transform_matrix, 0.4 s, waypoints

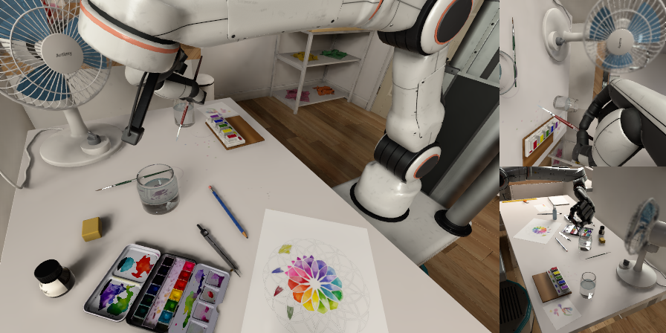R 542 -244 213, -70 -36 -62, 47 -88 -2, 0, tips 24 56 155, 27 77 156, 9 64 89, -15 61 80, -31 57 75. Base. Camera 686 247 436, -41 -66 -63, -87 48 7
matrix: 0.542 0.467 -0.698 0.542 0.301 -0.884 -0.358 -0.244 -0.785 -0.016 -0.620 0.213; gripper: 0.000; thumb: 0.024 0.056 0.155; index: 0.027 0.077 0.156; middle: 0.009 0.064 0.089; ring: -0.015 0.061 0.080; little: -0.031 0.057 0.075
base: 0.000 0.000 0.000

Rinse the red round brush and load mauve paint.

matrix: 0.522 0.342 -0.781 0.482 0.224 -0.939 -0.262 -0.313 -0.823 -0.038 -0.566 0.213; thumb: 0.026 0.061 0.152; index: 0.028 0.072 0.153; ring: -0.014 0.061 0.080; little: -0.031 0.056 0.075
base: 0.000 0.000 0.001
